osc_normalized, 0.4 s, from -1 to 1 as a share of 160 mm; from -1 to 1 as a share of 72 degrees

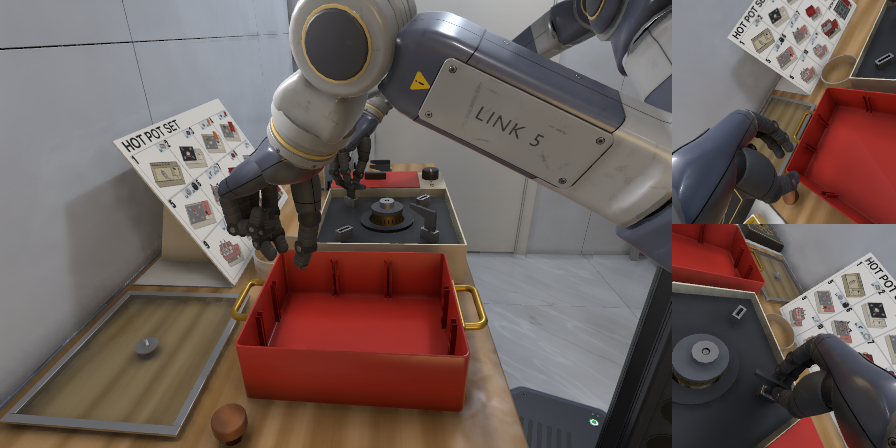R 496 29 116, 2 4 -100, 48 88 4, 0, tips 15 38 124, 24 53 125, 6 54 125, -10 43 56, -22 42 51. L 383 431 192, 0 0 -100, -97 26 0, 24, tips 15 -27 124, 24 -66 125, 7 -66 125, -10 -40 66, -21 -39 60. Base. Camera 161 735 399, 42 -80 -43, -89 -45 -5

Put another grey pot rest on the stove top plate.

[-0.004, 0.001, -0.003, 0.000, 0.000, 0.000, 0.87, -0.011, -0.094, 0.027, 0.012, 0.063, 0.014, 0.006, 0.061, 0.020, 0.000, 0.000, 0.000, 0.000, 0.000, 0.000, 0.000, 0.000, 0.000, 0.000, 0.000, 0.000, 0.49, 0.000, 0.000, 0.000, 0.000, 0.000, 0.000, 0.000, 0.000, 0.000, 0.000, 0.000, 0.000, 0.000, 0.000, 0.000, 0.000, 0.000, 0.000]
